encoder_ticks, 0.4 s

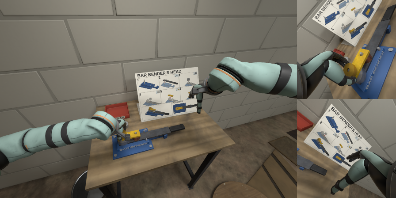R joints 106 76 -85 116 -130 81 -133, 525 -200 244, 0 0 -100, 100 0 0, 81, tips 13 -10 103, 18 89 104, 3 90 105. L joints 64 53 -58 123 73 -103 106, 478 120 97, -1 1 -100, -100 10 1, 42, tips 13 -13 104, 18 -68 105, 3 -68 106. Torso joints 231. Base. Camera 159 -1 549, 79 -1 -61, -1 -100 0
3254,2912,1083,3369,570,2966,530,81,13,-10,103,18,89,104,3,90,105,2778,2654,1389,3453,2875,872,3249,42,13,-13,104,18,-68,105,3,-68,106,231,0,0,2048

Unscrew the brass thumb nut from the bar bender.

3253,2911,1083,3367,570,2965,529,81,13,-10,103,18,89,104,3,90,105,2732,2733,1457,3343,3090,1279,2331,47,13,-10,104,18,-69,105,4,-69,106,231,0,0,2048
